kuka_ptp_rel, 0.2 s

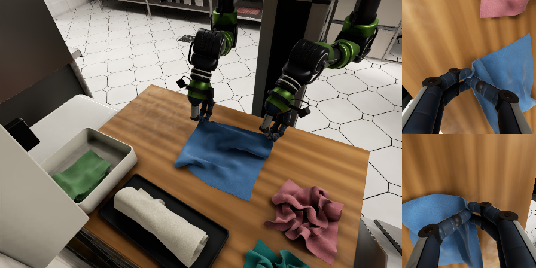R joints -18 -3 120 -13 -80 -162, 470 -117 65, -3 0 -100, -100 4 3, 0, tips 0 -5 141, 12 6 144, -12 6 144. L joints -17 -15 127 4 -60 168, 455 108 69, 23 0 -97, 87 -45 21, 0, tips 0 4 141, 12 -4 144, -12 -3 144. Torso joints 686. Base. Camera 961 200 600, -57 -39 -72, -49 87 -7

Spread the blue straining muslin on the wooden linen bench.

R: PTP_REL {A1 -0.37, A2 -1.42, A3 0.32, A4 0.92, A5 -2.40, A6 0.38}
L: PTP_REL {A1 -1.28, A2 -3.34, A3 0.22, A4 -1.11, A5 3.17, A6 1.27}
